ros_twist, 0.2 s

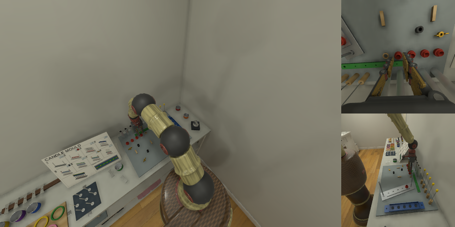R 692 28 78, 0 0 -100, 3 100 0, 29. Base. Camera 44 146 1054, 52 -39 -76, -60 -80 0

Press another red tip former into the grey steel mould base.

twist: {linear: {x: -0.002, y: 0.004, z: -0.018}, angular: {x: 0.00, y: 0.00, z: 0.00}}
gripper: {position: 0.029}
cmd_vel: {linear: {x: 0.000, y: 0.000}, angular: {z: 0.00}}
